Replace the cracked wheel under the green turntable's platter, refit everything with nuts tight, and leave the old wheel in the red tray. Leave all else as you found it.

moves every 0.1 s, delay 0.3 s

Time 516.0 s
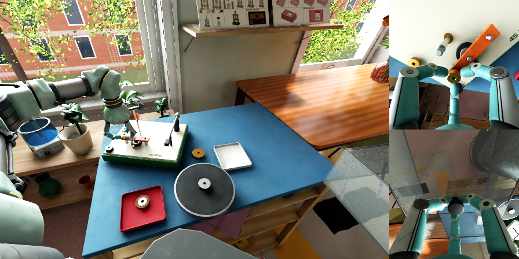C538 R616557281500600500409500541015t500487644i514510644m487510645e638524220 L431613385500600500591500458028t500522632i519489632m481490632e394547325 E524538

Rt503528480 L499498499500511500500i496502500m505502500
Rt503528480 L500498499500549500500t500501500i499500500m501500500
Rt503528480 L500499499501568500500t500498498i496503497m505502497
Rt503528480 L500499499501576500500t500494496i492505494m509505494
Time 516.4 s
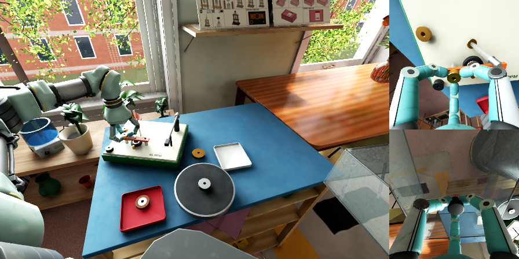C538 R616557281500600500409500541015t500487644i514510644m487510645e638524220 L431613385500600500596500529024t500519633i517490633m483490633e394549325 E524538

Rt503528480 L500499499500578500500t500492495i490507493m511506493
Rt503528480 L500498499500579500500m510506493
Rt503528480 L500498499500576500500t500495497i493505496m507504496
Rt503528480 L500498498500556500500t500498499i498502499m502502499
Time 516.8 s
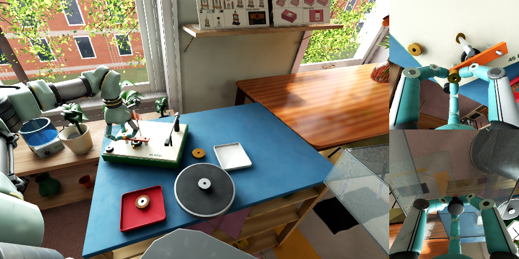C538 R616557281500600500409500541015t500487644i514510644m487510645e638524220 L431613385500600500597500474021t500518632i516490632m484491632e394548325 E524538

Rt503528480 L500498498500529500500t500501500i501500500m499500500e503496502
Rt503528480 L500498498500491500500t500502500i502499500m498499500
Rt503528480 L500498498500459500500t500503500i502499500m498498500
Rt503528480 L500498499500438500500
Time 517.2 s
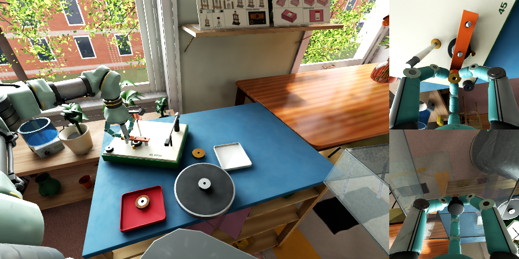C538 R616557281500600500409500541015t500487644i514510644m487510645e638524220 L431613385500600500550500414021t500518632i516490632m484491632e394547325 E524538

Rt503528480 L500498499500427500500
Rt503528480 L500499499500423500500
Rt503528480 L499499499500422500500i501500500m499500500
Rt503528480 L499499499500421500500
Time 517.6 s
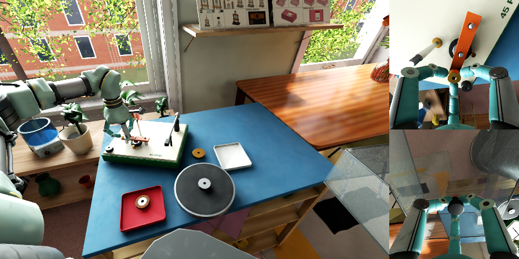C538 R616557281500600500409500541015t500487644i514510644m487510645e638524220 L432613385500600500568500427027t500521632i518489632m482489633e394547325 E524538

Rt503528480 L499498499500429500500t500495500i497502500m504503500e502502502
Rt503528480 L500498499500467500500i496503500
Rt503528480 L499498499501512500500t500495500m505503500
Rt503528480 L500499499501549500500t500500499i498501499m502501499
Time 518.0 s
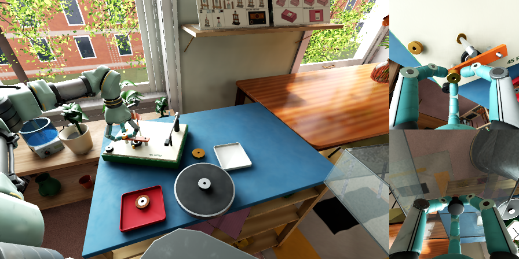C538 R616557281500600500409500541015t500487644i514510644m487510645e638524220 L432613385500600500600500509028t500522632i519489632m481489633e394549325 E524538

Rt503528480 L499499499501568500500t500497497i494503496m506503495
Rt503528480 L500499499500576500500t500494495i491505493m510505492
Rt503528480 L500499499500578500500t500492495i490506492m511506492
Rt503528480 L500498499500579500500t500493496i490505493
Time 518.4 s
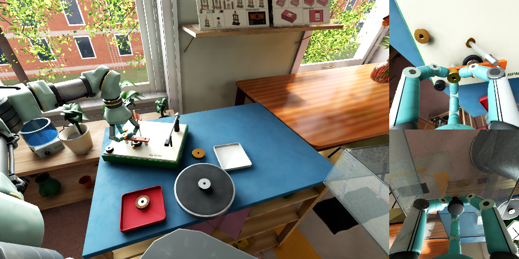C538 R616558281500600500409500541015t500487644i514510644m487510645e638525220 L431613385500600500600500503022t500519633i517491633m484491633e394548325 E524538

Rt503528480 L500497499500576500500t500495498i493504496m508504496
Rt503528480 L500497499500556500500t500498499i497501499m503501499
Rt503528480 L500498499500529500500t500501500i501500500m499500500
Rt503528480 L500498499500491500500t500502500i502499500m498499500
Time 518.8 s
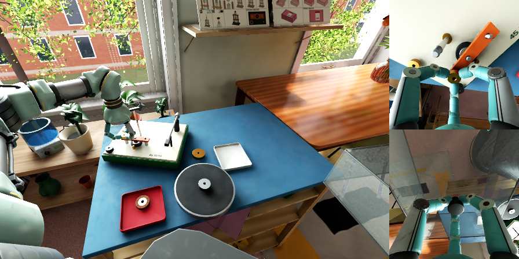C538 R616558281500600500409500541015t500487644i514510644m487510645e638525220 L432613385500600500578500438020t500518632i516491632m484491632e394547325 E524538

Rt503528480 L499498499500459500500t500503499i502499499m498499499
Rt503528480 L499498498500437500500e502502502
Rt503528480 L499499498500427500500t500501500i501499500
Rt503528480 L500499498500424500500
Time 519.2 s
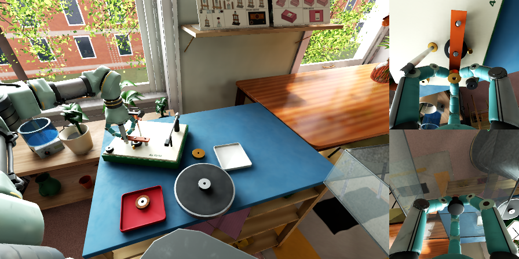C538 R616557281500600500409500541015t500487644i514510644m487510645e638525220 L432613385500600500545500411024t500520632i517491632m483491633e394547325 E524538

Rt503528480 L500498499500422500500m499499500
Rt503528480 L500499499500422500500i501499501
Rt503528480 L499499499500429500500t500496501i497501501m503501501
Rt503528480 L499499499500467500500t500495501i496502501
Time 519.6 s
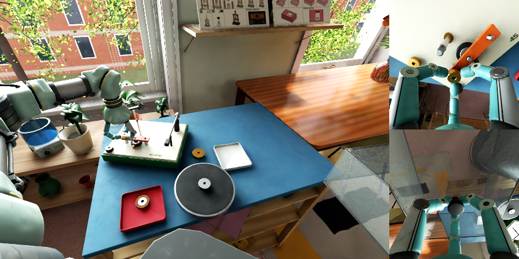C538 R616557281500600500409500541015t500487644i514510644m487510645e638524220 L432613385500600500595500468027t500522632i518490632m482490632e394548325 E524538

Rt503528480 L499498499501511500500m504502500
Rt503528480 L499498499501549500500t500500499i499500500m501500500
Rt503528480 L499499499501568500500t500497498i496503497m504502497e503493502
Rt503528480 L499499499500576500500t500494496i492505494m509504494
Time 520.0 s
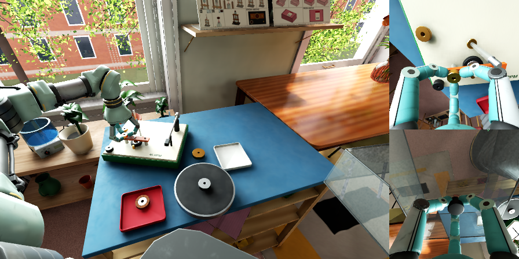C538 R616557281500600500409500541015t500487644i514510644m487510645e638524220 L432613385500600500596500529023t500519633i517490633m483490633e394549325 E524538

Rt503528480 L500499499500578500500t500492495i489507492m511506492
Rt503528480 L500498499500579500500m510505494
Rt503528480 L500498499500576500500
Rt503528480 L500498499500557500500
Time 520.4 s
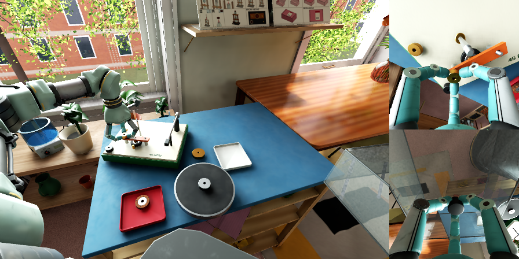C538 R616557281500600500409500541015t500487644i514510644m487510645e638524220 L431613385500600500597500474021t500518632i516491632m484491632e394547325 E524538

Rt503528480
Rt503528480 Li491506494
Rt503528480 L500498499500506500500
Rt503528480
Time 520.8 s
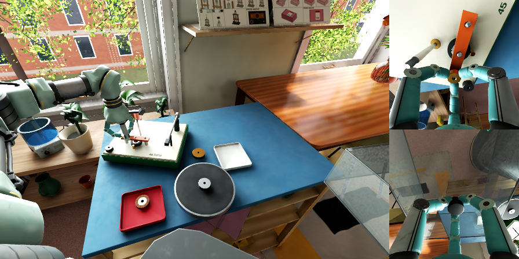C538 R616557281500600500409500541015t500487644i514510644m487510645e638524220 L431613385500600500550500414020t500518632i515491632m484492632e394546325 E524538

Rt503528480
Rt503528480
Rt503528480 Lt500495497i493505495m508503496
Rt503528480 L500498499500499500500t500498499i497502499m503501499
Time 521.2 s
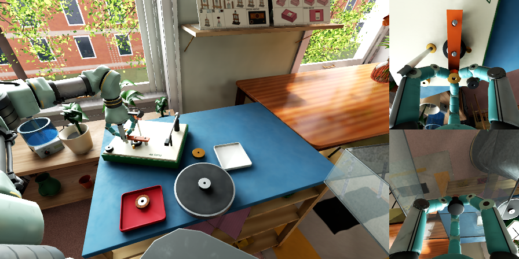C538 R616557281500600500409500541015t500487644i514510644m487510645e638524220 L431613385500600500538500408020t500518632i515491632m484492632e394546325 E524538

Rt503528480 L500498499500494500500t500501500i501500500m499500500
Rt503528480 L500498499500475500500t500502500i502499500m498499500
Rt503528480 L500498499500453500500t500503500i503498500m497498500
Rt503528480 L499498499500436500500
Rt503528480 L499499498500427500500i501499500
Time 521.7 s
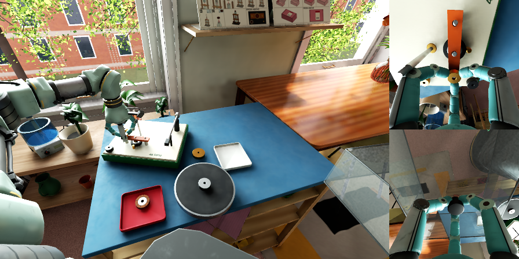C538 R616557281500600500409500541015t500487644i514510644m487510645e638524220 L432613385500600500544500410024t500520633i517491633m482491632e394546325 E524538

Rt503528480 L499499498500423500500i501499500
Rt503528480 L499499498500422500500
Rt503528480 L500498499500421500500
Rt503528480 L500499499500429500500t500495500i496503500m504501500e502502502
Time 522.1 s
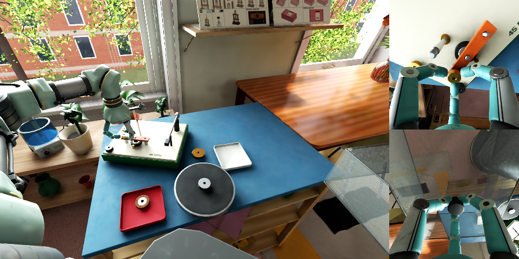C538 R616557281500600500409500541015t500487644i514510644m487510645e638524220 L431613385500600499591500459028t500522632i518489633m480489633e394547325 E524538

Rt503528480 L500499499501467500500m505502500
Rt503528480 L499499499501512500500t500495500i496503500
Rt503528480 L499499499501549500500t500501499i499501499m501501499
Rt503528480 L499499499500568500500t500498498i495503497m505503497
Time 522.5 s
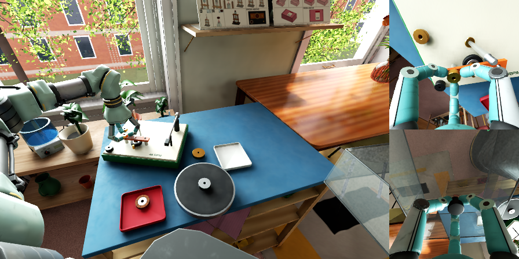C538 R616557281500600500409500541015t500487644i514510644m487510645e638524220 L432613385500600500596500530023t500519633i517490633m483490633e394549325 E524538

Rt503528480 L500499499500576500500t500495496i491505494m509505494
Rt503528480 L500498499500578500500t500492496i489506493m511505493
Rt503528480 L500498499500580500500t500493496
Rt503528480 L500498499500576500500t500495497i493504495m508503495
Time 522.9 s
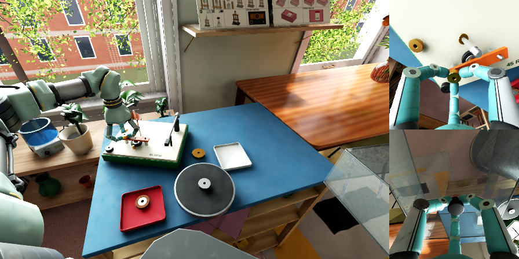C538 R616557281500600500409500541015t500487644i514510644m487510645e638524220 L431613385500600500597500474021t500518632i516491632m483491632e394548325 E524538

Rt503528480 L500498499500556500500t500499499i497502499m503501499
Rt503528480 L500498499500529500500t500501500i501500500m499500500
Rt503528480 L500498499500491500500t500502500i502499500m498499500
Rt503528480 L500498498500459500500t500503500i503499500m498499500
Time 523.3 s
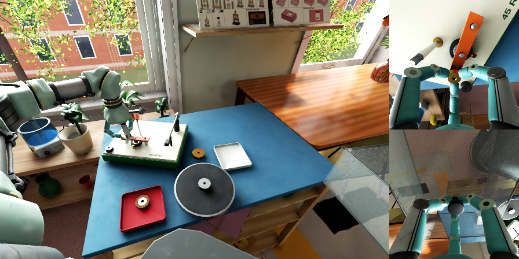C538 R616557281500600500409500541015t500487644i514510644m487510645e638524220 L431613385500600500556500417021t500518632i515491632m484491632e394547325 E524538

Rt503528480 L500498498500437500500
Rt503528480 L500499498500427500500i501499500e501503501
Rt503528480 L499499499500423500500i501499500m499499500
Rt503528480 L499499499500422500500
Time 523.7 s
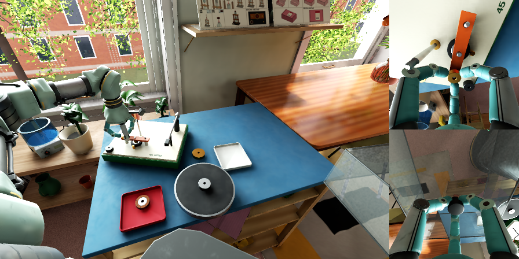C538 R616557281500600500409500541015t500487644i514510644m487510645e638524220 L432613385500600500561500421026t500521632i518490633m481490632e394547325 E524538

Rt503528480 L499499499500421500500
Rt503528480 L500498499500429500500t500496501i496502500m504501500
Rt503528480 L500498499500467500500t500495501i495503500m505502500
Rt503528480 L500498499500512500500
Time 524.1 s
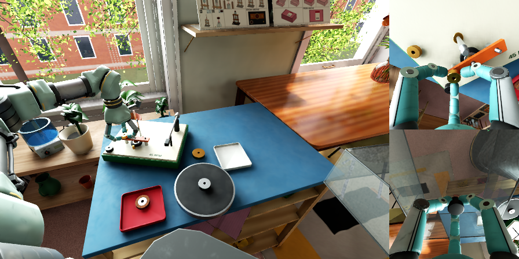C538 R616557281500600500409500541015t500487644i514510644m487510645e638524220 L431613385500600500599500488028t500522632i519489633m480490633e394548325 E524538

Rt503528480 L500499499501549500500t500501500i499501499m501500500
Rt503528480 L500499499501569500500t500498498i495503496m504502497
Rt503528480 L500499498501576500500t500494496i491505494m508505494e503492502
Rt503528480 L500498498500578500500t500492495i488507492m511506492
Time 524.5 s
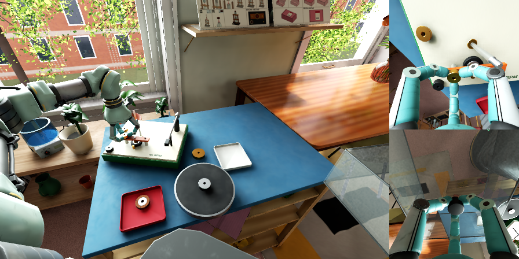C538 R616557281500600500409500541015t500487644i514510644m487510645e638524220 L431613385500600500599500512023t500519633i517490634m483490633e394549325 E524538

Rt503528480 L500498498500579500500i489506493
Rt503528480 L500498498500576500500t500495497i492505495m508504496
Rt503528480 L500498498500556500500t500498499i497502499m503501499
Rt503528480 L500498499500529500500t500501500i501500500m499500500
